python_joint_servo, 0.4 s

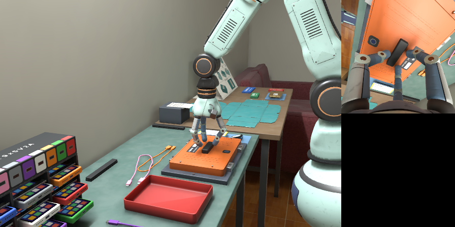R joints 0 5 131 0 33 1, 324 1 67, 0 0 -100, 100 -1 0, 40, tips 0 -28 146, 24 14 147, -25 14 147. Torso joints 192. Base. Camera 43 994 445, 37 -89 -26, -93 -37 -3
arm.servo_j([-0.005, 0.093, 2.280, -0.002, 0.582, 0.018])
arm.gripper.move(0.040)
arm.move_thumb(0.000, -0.028, 0.146)
arm.move_index(0.024, 0.014, 0.147)
arm.move_middle(-0.025, 0.014, 0.147)
torso.move(0.192)
base.move(0.000, 0.000, 0.000)

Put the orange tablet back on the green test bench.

arm.servo_j([-0.008, 0.128, 2.289, -0.003, 0.536, 0.021])
arm.move_thumb(0.000, -0.028, 0.147)
